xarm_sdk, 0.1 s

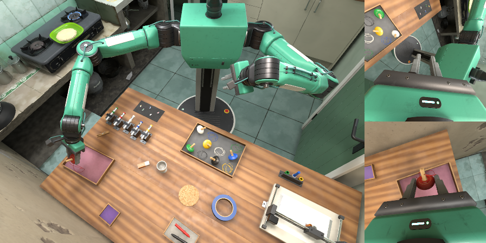R 725 -643 121, 43 -26 -87, -52 -85 0, 48. L 472 52 414, -44 -48 -76, -76 -26 60, 25. Base. Camera 1039 -45 1035, -52 -8 -85, -9 100 -5
right.set_servo_cartesian([724.6, -643.0, 121.3, -179.7, -29.9, -31.4])
right.set_gripper_position(374)
left.set_servo_cartesian([472.4, 51.6, 414.0, 141.8, -14.4, -59.8])
left.set_gripper_position(193)
base.move(0.0, 0.0, 0.0)

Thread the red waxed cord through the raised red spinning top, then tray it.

right.set_servo_cartesian([712.0, -635.0, 80.5, -179.6, -29.9, -31.3])
right.set_gripper_position(299)
left.set_servo_cartesian([472.3, 51.8, 413.5, 141.8, -14.5, -59.8])
base.move(0.1, -0.1, 0.0)
